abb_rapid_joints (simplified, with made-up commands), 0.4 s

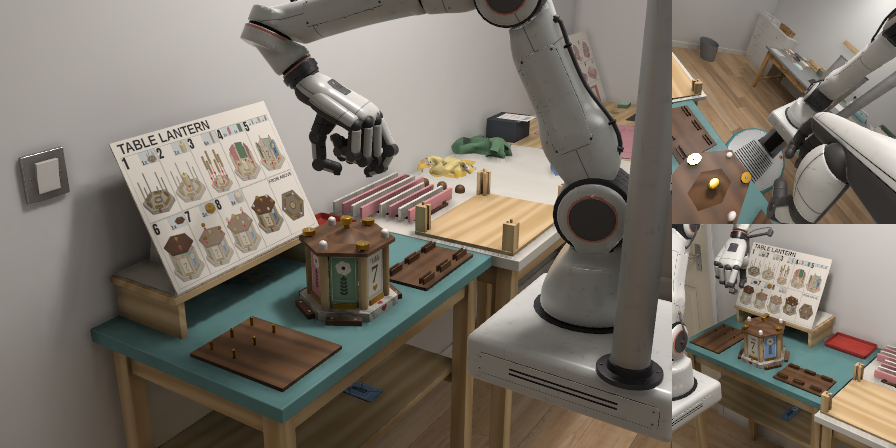R joints -15 18 87 -62 146 116, 476 76 295, 0 0 -100, -94 -34 0, 23, tips 24 36 155, 24 97 157, 8 62 105, -14 57 94, -31 55 85. Torso joints 530. Base. Camera -338 1160 720, 58 -73 -35, -79 -61 -3
MoveAbsJ [-14.8,17.7,87.2,-61.9,146.1,116.0], v10, fine, tool0;
g_MoveTo 22.7;
Set_thumb [23.7,35.7,154.6];
Set_index [23.7,97.3,156.7];
Set_middle [8.4,61.9,104.9];
Set_ring [-14.0,57.1,93.7];
Set_little [-30.6,55.1,84.5];
Set_torso [529.7];
Set_base [0.0,0.0,0.0];

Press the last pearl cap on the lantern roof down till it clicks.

Stop;
